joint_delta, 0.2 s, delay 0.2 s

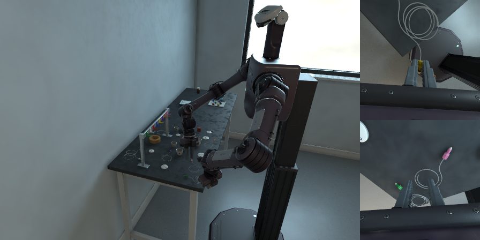R joints 45 22 -72 79 -69 -25 -8, 414 0 68, -8 28 -96, -66 -73 -15, 28. L joints 30 64 -83 108 -36 -16 -120, 284 179 28, 1 -37 -93, -80 -56 22, 8. Torso joints 880. Base. Camera 291 1145 885, 14 -88 -44, -99 -16 1

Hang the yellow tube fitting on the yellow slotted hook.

R569325401369494451363500 L500500500501500499500492 B500500500
